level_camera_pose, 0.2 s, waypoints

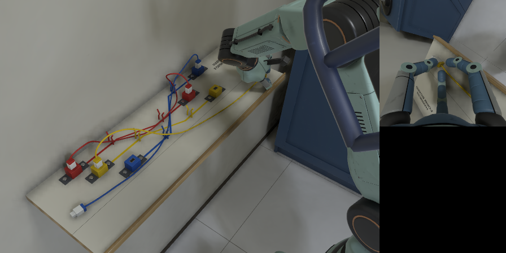R 221 712 933, 44 74 52, -48 68 -56, 21, tips 0 -21 147, 16 7 146, -17 7 146. Base. Camera 728, 0 70 71, 100 0 0
R555678483544574552452568444021t500500500i500500500m500500500 B500500500

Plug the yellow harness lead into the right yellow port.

R555679483544574551452567444000i482492492m517493492
